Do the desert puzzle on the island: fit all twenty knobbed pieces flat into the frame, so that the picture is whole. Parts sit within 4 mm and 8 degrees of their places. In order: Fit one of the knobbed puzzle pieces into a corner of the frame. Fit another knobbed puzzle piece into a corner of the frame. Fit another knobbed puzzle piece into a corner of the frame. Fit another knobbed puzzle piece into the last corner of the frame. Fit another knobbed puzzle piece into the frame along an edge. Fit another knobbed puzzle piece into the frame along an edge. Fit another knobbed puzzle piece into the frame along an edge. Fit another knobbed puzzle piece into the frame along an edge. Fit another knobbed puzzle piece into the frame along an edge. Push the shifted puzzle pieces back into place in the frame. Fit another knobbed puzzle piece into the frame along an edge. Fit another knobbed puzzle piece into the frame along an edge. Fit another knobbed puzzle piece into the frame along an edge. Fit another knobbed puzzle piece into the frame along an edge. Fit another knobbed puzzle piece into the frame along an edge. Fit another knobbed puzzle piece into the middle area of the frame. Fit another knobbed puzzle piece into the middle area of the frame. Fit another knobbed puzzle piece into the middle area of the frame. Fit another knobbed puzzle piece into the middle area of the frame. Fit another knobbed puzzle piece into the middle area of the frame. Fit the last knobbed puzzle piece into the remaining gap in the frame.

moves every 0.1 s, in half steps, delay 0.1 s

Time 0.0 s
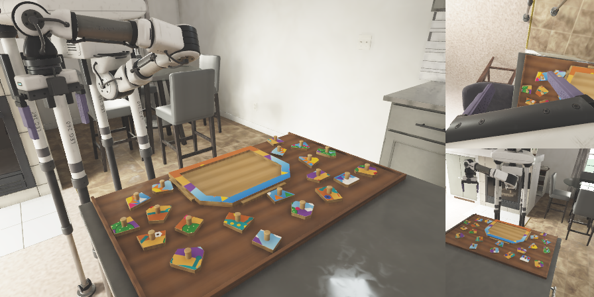C524 R405554407500600499556500583110e472512466

hold
B501501499
B502505496
B505511491
B507517487
B510522483
B512527480
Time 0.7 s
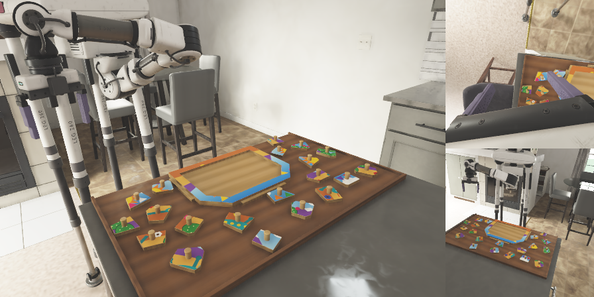C524 R406554408501600499557500582110e474512465

B513531476
B515534473
B517537471
B518540469
B518542468
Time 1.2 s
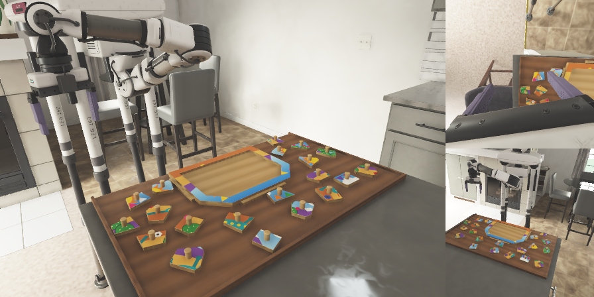C524 R409554413501600499565500576110e482512464

B519542467
B520542467
B519542467
B518540468
B517538470
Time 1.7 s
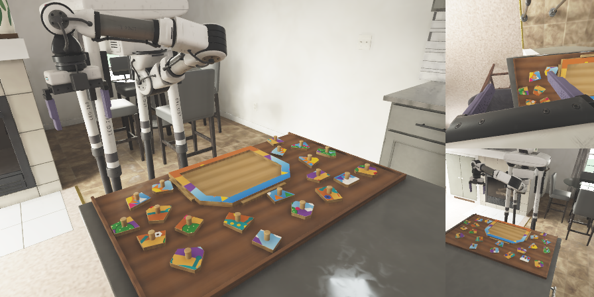C524 R414554420500600499573500568110e493512461

B516536472
B515533474
B513529477
B511524481
B508519485
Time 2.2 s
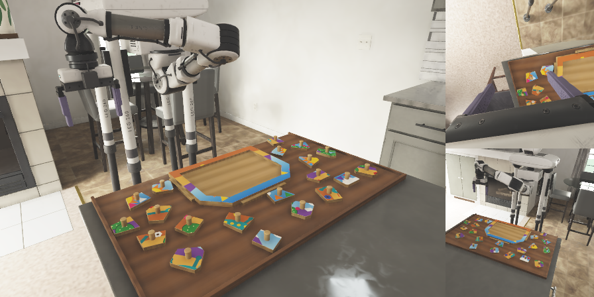C524 R419554425500600499580500560110e501512458

B506514489
B503508494
hold
hold
hold
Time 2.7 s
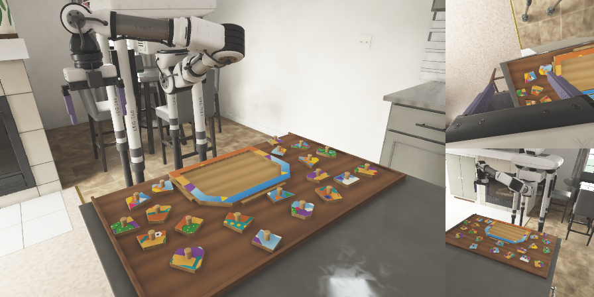C524 R420554426500600499582500557110e504512456

hold
R503500499500498500488
R511506491500490500500
R523516482500480500477
R547530465500460500500
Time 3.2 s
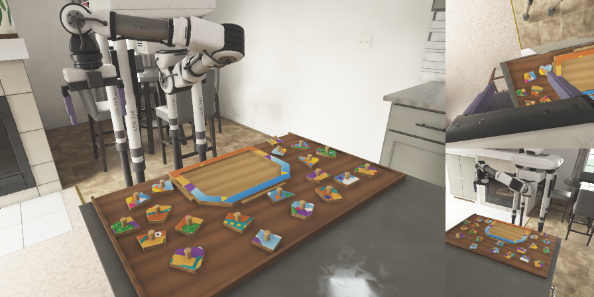C524 R421554425500600499580500560110e504512457

R567540448500442500468
R581548438500432500500
R584552435500428500485
R587554434502424501500
R587554434500424500489
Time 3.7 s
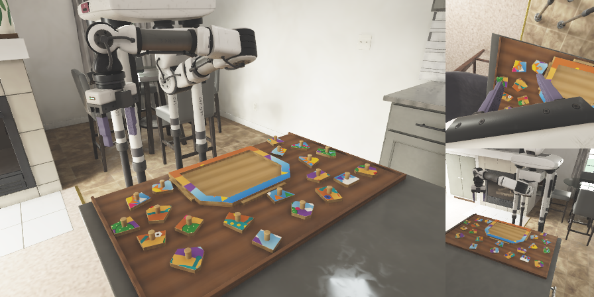C524 R439565412500600500540500592063e513516462

R587554434500424500500
R587554434500424500488
R587554434500424500500
R587554434499426497489
R576552443498436499500
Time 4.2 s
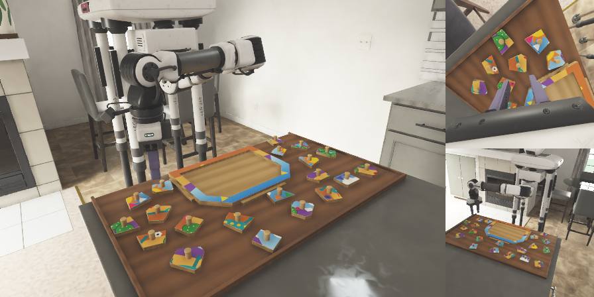C524 R462580394500600501470499595040e518521465

R559548454500448500500
R537540470500466500500
R518532485498484499500
R506516494
hold
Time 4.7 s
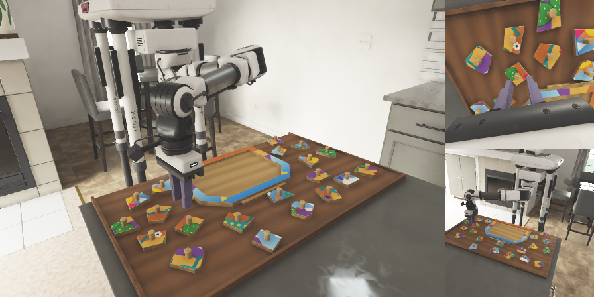C524 R476592384500600500435500576029e519527464

hold
hold
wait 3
R502514501
R506528500
R510540501
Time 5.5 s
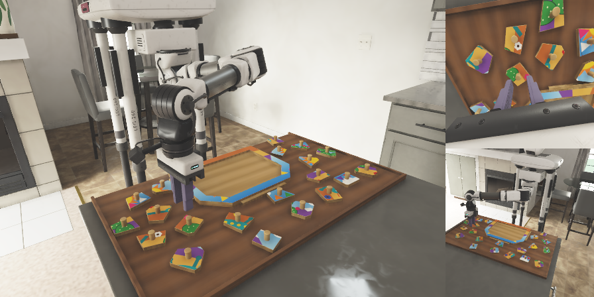C524 R477593384500600499435500576029e519527464

R509544499
R506540500
R502532501500500500478
R500516500
hold
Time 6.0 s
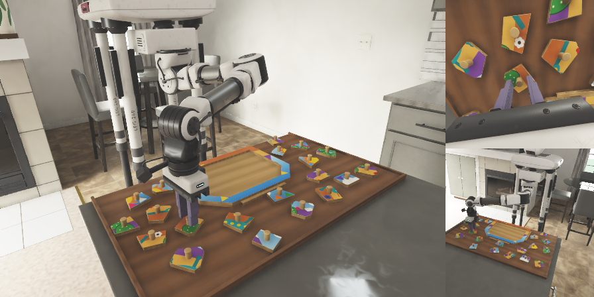C524 R478603384500600500435500576029e520532463

R500500500
hold
hold
R500498500
R500480500
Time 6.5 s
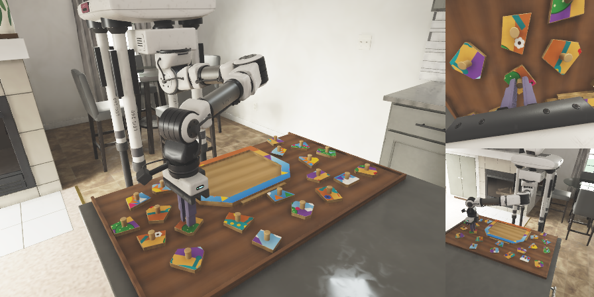C524 R478604384500600500435500576012e520533463

R503460503
R510446520501502498500
R521444545501506498500
R538458578501514498500
R551476603500518500500
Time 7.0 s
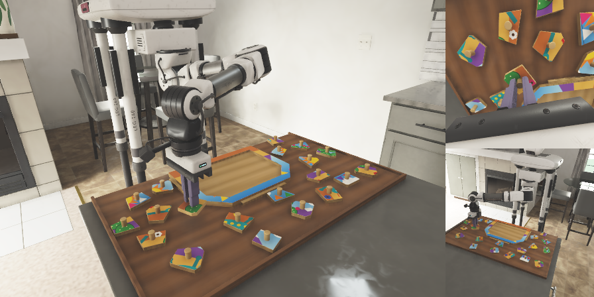C524 R482592390501600499437501578012e523527468

R556488617502520501500
R556496619503520499500
R556500619503520499500
R556502619502520501500
R558500620500520500500
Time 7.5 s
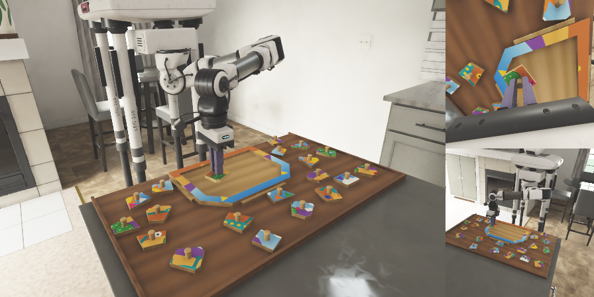C524 R496590421502600500452501588012e538522497

R558500620500520500500
R556500619502520501500
R556502619502520501500
R558502620502520501500
R555506615502520501500
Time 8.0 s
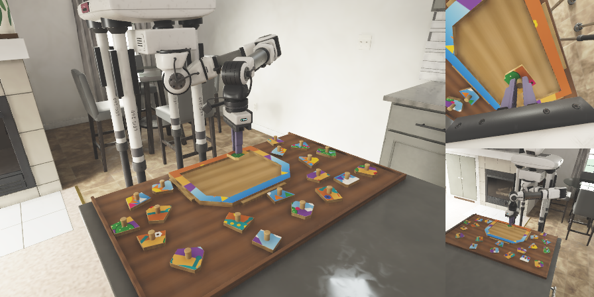C524 R511591453501600499469501595012e542523534

R548516598500518500500
R537526575500514500500
R522532543
R508530515503502499500
R501518503
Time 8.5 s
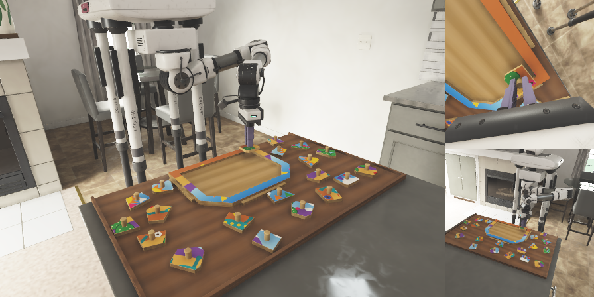C524 R520596473501600499481501598012e536529562

R500506500
hold
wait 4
R498502499
R496506501
R495510503
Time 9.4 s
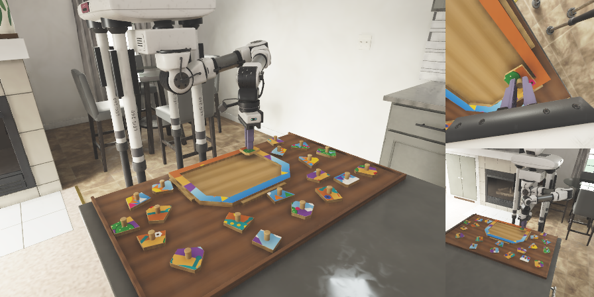C524 R520598473501600500481500598012e536529562

R495510503
R497510503
R499510502
R502512501
R502512501
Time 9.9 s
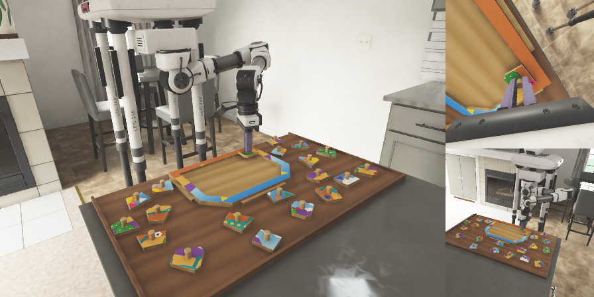C524 R519600474501600500481500598012e536530562

R501510503
R501506503
hold
R500502500
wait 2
R500502500500500500516
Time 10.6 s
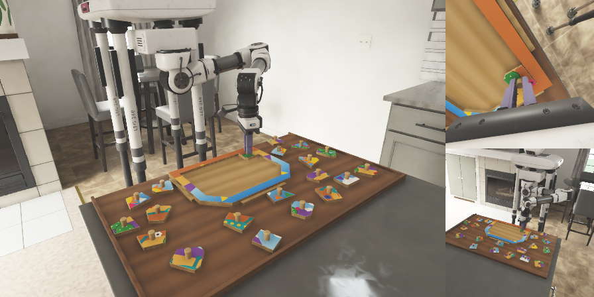C524 R520602474501600500481500598012e536531562

hold
hold
hold
hold
hold
R500490500
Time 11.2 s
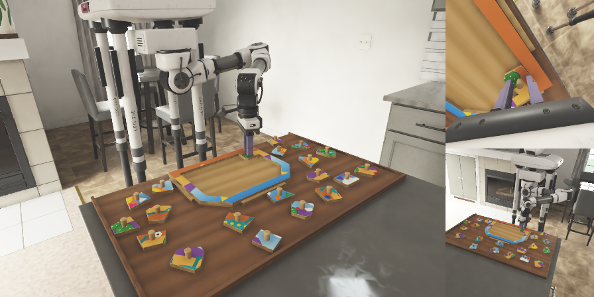C524 R520603474501600500481500598028e536532562

R500472500
R511460504500492500500
R536460514500476500500
R564470523499456502500
R589484529497438501500
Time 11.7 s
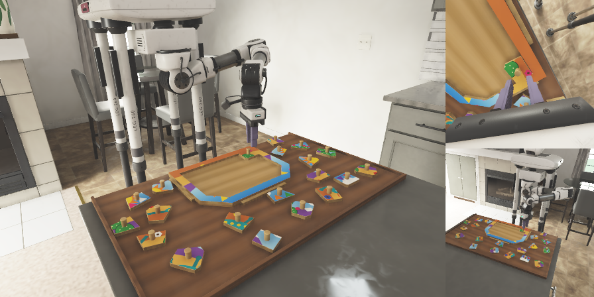C524 R525595476501600500469500595028e534528564

R603496533500430500500
R606500535500426500500
R606500535500426500500
R606502535500426500500
R599504532500432500500
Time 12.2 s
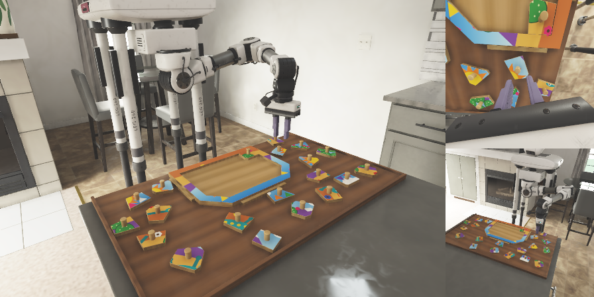C524 R552594485500600500417500556028e530527572

R584510527500442500500
R561516520501456498500
R537520510501476498500
R516520503501490498500
hold
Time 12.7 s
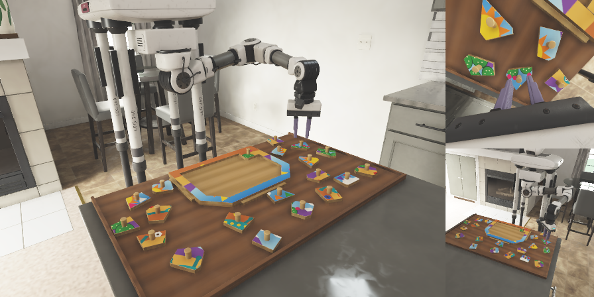C524 R569597491500600500402500519028e530528572

hold
R499500502
hold
R500500500
hold
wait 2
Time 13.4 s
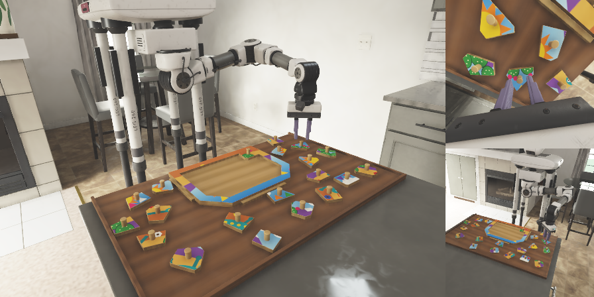C524 R569598491501600500402501519028e530528572

R501512503
R503524505
R503528503
R502524501498500499479
R500516500
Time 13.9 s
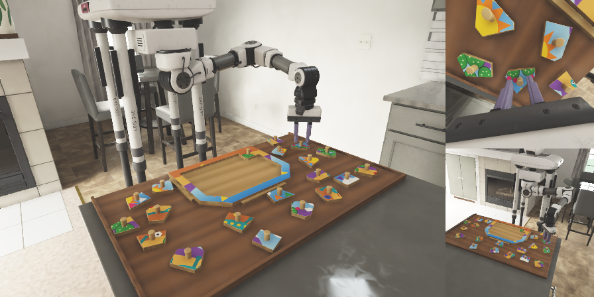C524 R570603491501600500402501519028e531530572

hold
hold
hold
hold
R500496500
R500480500
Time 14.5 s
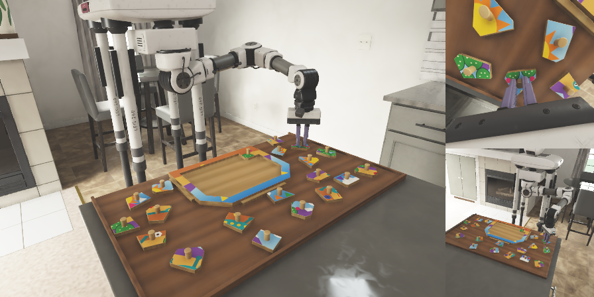C524 R570604491501600500402501519012e531531572

R499462497500502500500
R491448489500516500500
R483444475502534501500
R469460458502556501500
R460480447500574500500
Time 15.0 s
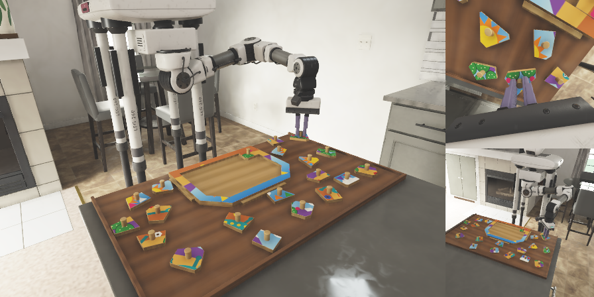C524 R567593488501600500406501535012e530527571

R456494441500582500500
R458498440500582500500
R457500438499582502500
R457500440500582500500
R458500440500582500500
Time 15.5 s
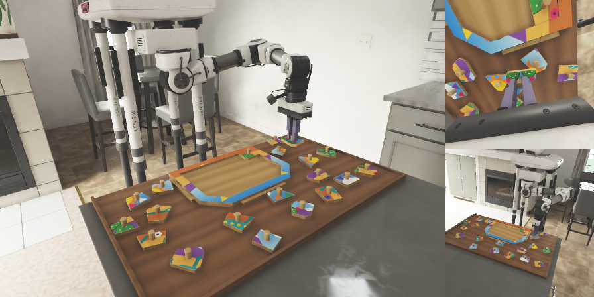C524 R556591472501600500456500590012e536528562

R458500440500582500500
R458500440500584500500
R457502440500584500500
R457502440500582500500
R458504442500580500500
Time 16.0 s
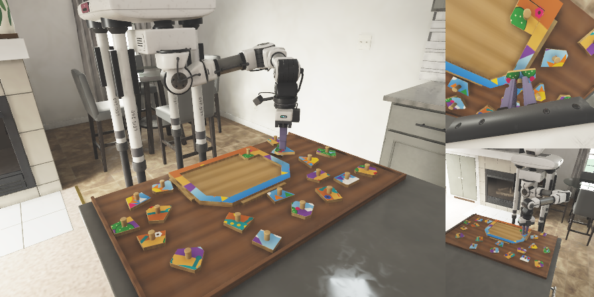C524 R544591456501600500531500595012e541531548

R464516450500570500500
R473530462500554500500
R486534479499530502500
R494530492
R500518500498502499500
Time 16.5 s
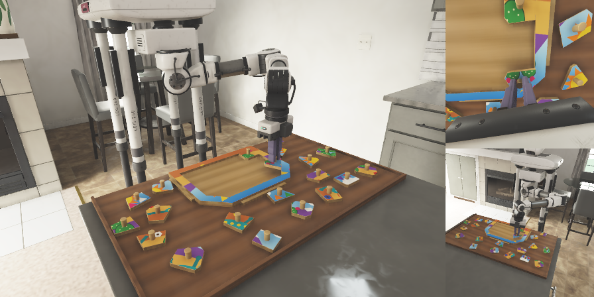C524 R537597445500600500572500570012e544535536

R500506500
hold
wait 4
R501502503
R501504503
R501506503
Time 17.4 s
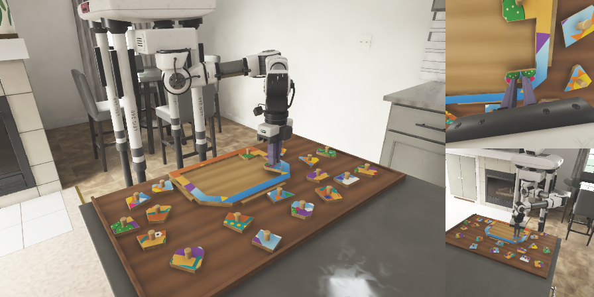C524 R537599446501600500572500570012e544536536

R499510502
R500512500
R502512501
R503510499
R503508499
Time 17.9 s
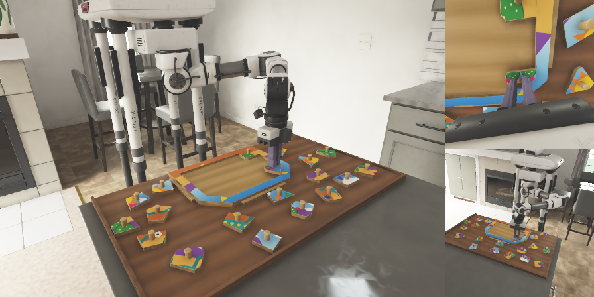C524 R538602446501600500572500570012e545538536

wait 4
R502502501500500500516
hold
hold
hold
R500500500
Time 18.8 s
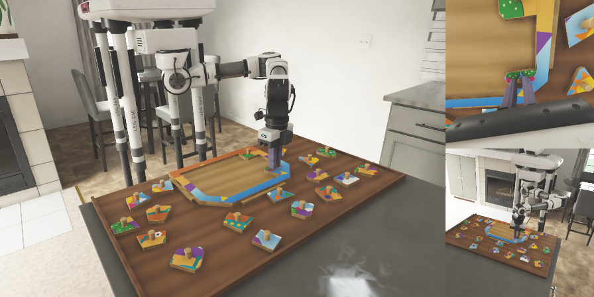C524 R538603446501600500572500570018e545538536

hold
R498488499
R500470500
R516460507500492500500
R545460523500478500500
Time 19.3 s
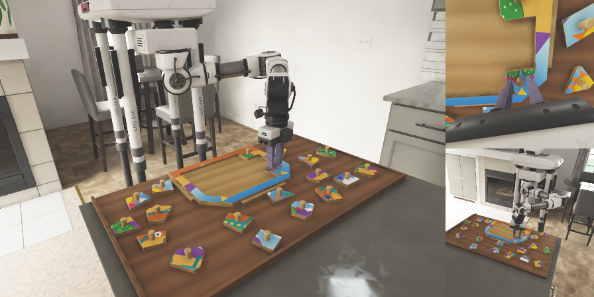C524 R538600446501600500572500570028e544537536

R578472538502464501500
R603486551502454501500
R609500552500450500500
R598510549501454498500
R570518536501468498500
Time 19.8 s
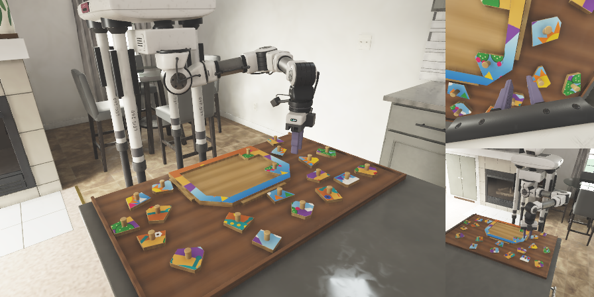C524 R559594456500600500545500589028e542534545

R540524519500482500500
R518522508500492500500
hold
hold
hold
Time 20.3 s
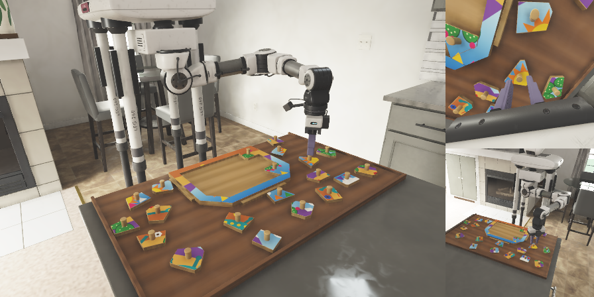C524 R569598461500600501529499596028e542536547

hold
hold
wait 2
R500512500
R500524500
R498528499
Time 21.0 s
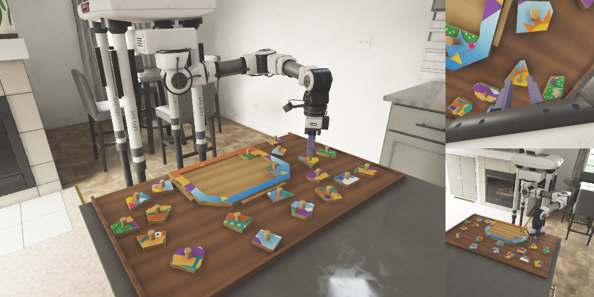C524 R569600461501600501530499595028e542536547

R498524499500500500479
R500514500
R500506500
hold
hold
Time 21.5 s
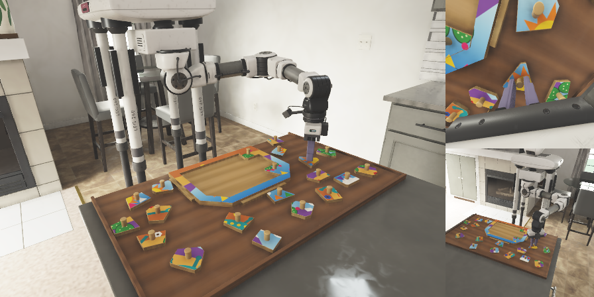C524 R569604461501600501530499595013e542539547

hold
R500496500
R500480500
R497462497500498500500
R479448487500492500500
R456444473500482500500e500476487
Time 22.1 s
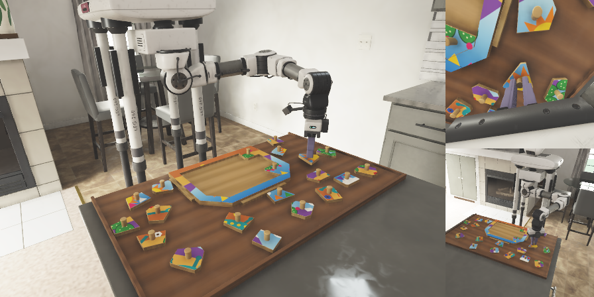C524 R569600461501600501529499596012e542537547

R424458454501470498500
R400480440500462500500
R388492432500456500500
R386498429500454500500
R384500429500454500500
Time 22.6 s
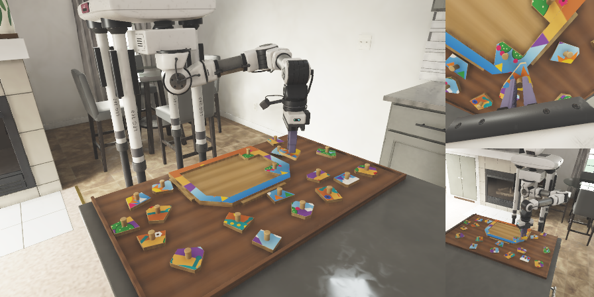C524 R548591448501600500501500600012e543531538

R384502429499454502500
R386500429499454502500
R388500430500454500500
R386502429500454500500
R388506432498456499500
